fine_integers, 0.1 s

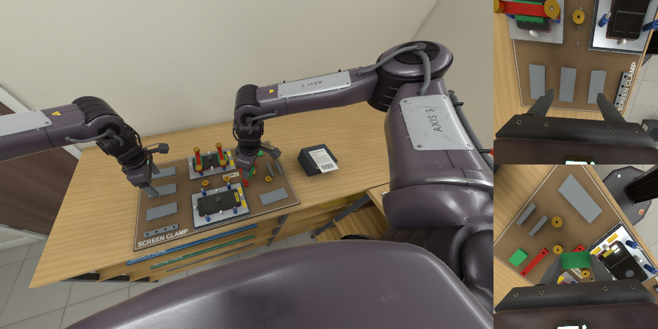R 461 -125 112, 0 -1 -100, -79 61 -1, 55. L 496 211 120, 0 0 -100, -100 0 0, 83. Base. Camera 127 -20 627, 57 -16 -81, -27 -96 0
46128,-12480,11160,13853,-28193,107,5500,49627,21073,11997,22247,-22140,61,8328,0,0,0

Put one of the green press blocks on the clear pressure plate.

42263,-7243,11042,19171,-24835,40,4501,49618,21113,11919,22236,-22134,80,8328,0,3,-4
